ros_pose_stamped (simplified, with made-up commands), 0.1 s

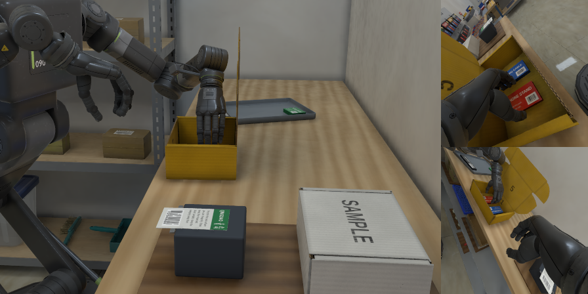R 415 -230 1023, 9 14 -99, 55 82 17, 25, tips 15 27 125, 21 67 125, 4 67 125, -13 67 121, -27 69 109. L 458 130 865, 0 0 -100, -37 93 0, 71, tips 15 -3 125, 21 -90 126, 3 -89 125, -13 -90 121, -27 -92 108. Base. Camera 1046 -1102 1302, -38 87 -32, 91 40 1
right_pose: {position: {x: 0.4146, y: -0.2300, z: 1.0226}, orientation: {x: 0.289, y: 0.954, z: 0.082, w: 0.025}}
right_gripper: {position: 0.0253}
right_thumb: {thumb_x: 0.0150, thumb_y: 0.0267, thumb_z: 0.1246}
right_index: {index_x: 0.0210, index_y: 0.0670, index_z: 0.1251}
right_middle: {middle_x: 0.0041, middle_y: 0.0669, middle_z: 0.1250}
right_ring: {ring_x: -0.0127, ring_y: 0.0672, ring_z: 0.1215}
right_little: {little_x: -0.0274, little_y: 0.0692, little_z: 0.1093}
left_pose: {position: {x: 0.4582, y: 0.1298, z: 0.8646}, orientation: {x: 0.190, y: -0.982, z: -0.001, w: 0.000}}
left_gripper: {position: 0.0713}
left_thumb: {thumb_x: 0.0150, thumb_y: -0.0031, thumb_z: 0.1246}
left_index: {index_x: 0.0208, index_y: -0.0896, index_z: 0.1256}
left_middle: {middle_x: 0.0035, middle_y: -0.0892, middle_z: 0.1252}
left_ring: {ring_x: -0.0129, ring_y: -0.0898, ring_z: 0.1214}
left_little: {little_x: -0.0274, little_y: -0.0924, little_z: 0.1079}
base: {forward: 0.0000, left: 0.0000, turn_left: 0.000}

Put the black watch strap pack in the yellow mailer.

right_pose: {position: {x: 0.4147, y: -0.2303, z: 1.0225}, orientation: {x: 0.289, y: 0.954, z: 0.082, w: 0.025}}
right_gripper: {position: 0.0254}
right_thumb: {thumb_x: 0.0151, thumb_y: 0.0266, thumb_z: 0.1239}
right_index: {index_x: 0.0209, index_y: 0.0671, index_z: 0.1251}
right_middle: {middle_x: 0.0041, middle_y: 0.0671, middle_z: 0.1251}
right_ring: {ring_x: -0.0128, ring_y: 0.0678, ring_z: 0.1215}
right_little: {little_x: -0.0274, little_y: 0.0690, little_z: 0.1092}
left_pose: {position: {x: 0.4579, y: 0.1292, z: 0.8977}, orientation: {x: 0.190, y: -0.982, z: -0.001, w: 0.001}}
left_gripper: {position: 0.0708}
left_thumb: {thumb_x: 0.0150, thumb_y: -0.0041, thumb_z: 0.1246}
left_index: {index_x: 0.0207, index_y: -0.0896, index_z: 0.1256}
left_middle: {middle_x: 0.0035, middle_y: -0.0894, middle_z: 0.1252}
left_ring: {ring_x: -0.0129, ring_y: -0.0899, ring_z: 0.1213}
left_little: {little_x: -0.0276, little_y: -0.0924, little_z: 0.1079}
base: {forward: -0.0001, left: -0.0002, turn_left: 0.000}
